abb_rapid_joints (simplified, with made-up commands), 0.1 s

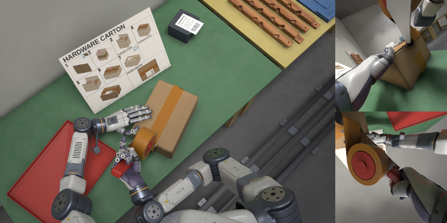R joints 36 1 -85 120 -60 -100 -67, 428 46 1118, 77 -45 46, 64 62 -46, 0, tips 25 73 94, 21 81 127, 6 36 68, -10 32 65, -14 28 91. L joints 53 15 -64 41 134 -72 -98, 573 -7 845, -16 -60 -79, 4 79 -61, 34, tips 58 -94 59, 25 -139 102, 5 -148 107, -16 -142 100, -41 -114 95. Torso joints 736. Base. Camera 140 46 2030, 34 -16 -93, -43 -90 0
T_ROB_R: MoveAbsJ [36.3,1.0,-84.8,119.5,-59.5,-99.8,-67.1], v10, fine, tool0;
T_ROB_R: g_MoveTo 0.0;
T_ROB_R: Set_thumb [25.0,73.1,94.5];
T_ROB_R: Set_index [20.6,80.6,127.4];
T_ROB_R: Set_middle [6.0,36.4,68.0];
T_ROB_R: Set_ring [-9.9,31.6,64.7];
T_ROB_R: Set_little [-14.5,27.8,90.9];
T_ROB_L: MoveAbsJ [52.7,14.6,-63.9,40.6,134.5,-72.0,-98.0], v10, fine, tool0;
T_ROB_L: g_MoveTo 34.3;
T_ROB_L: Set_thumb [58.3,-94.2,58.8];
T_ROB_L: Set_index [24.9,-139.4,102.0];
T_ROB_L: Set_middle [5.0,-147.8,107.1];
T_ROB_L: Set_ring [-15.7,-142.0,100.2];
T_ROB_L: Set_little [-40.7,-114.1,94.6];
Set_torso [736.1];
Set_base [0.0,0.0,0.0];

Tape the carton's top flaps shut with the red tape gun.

T_ROB_R: MoveAbsJ [35.3,-0.7,-85.4,118.2,-60.9,-100.0,-66.2], v150, fine, tool0;
T_ROB_R: Set_thumb [26.1,86.7,78.9];
T_ROB_R: Set_index [20.7,68.9,126.4];
T_ROB_R: Set_middle [5.0,39.4,65.0];
T_ROB_R: Set_ring [-10.2,32.4,62.6];
T_ROB_R: Set_little [-12.1,26.6,88.8];
T_ROB_L: MoveAbsJ [52.9,14.1,-65.1,39.7,133.1,-71.1,-96.9], v80, fine, tool0;
T_ROB_L: g_MoveTo 20.1;
T_ROB_L: Set_thumb [58.2,-93.2,60.3];
T_ROB_L: Set_index [25.2,-137.7,103.3];
T_ROB_L: Set_middle [3.0,-135.8,117.1];
T_ROB_L: Set_ring [-17.1,-133.8,107.6];
T_ROB_L: Set_little [-40.8,-114.1,94.7];
Set_base [0.0,-0.1,0.0];
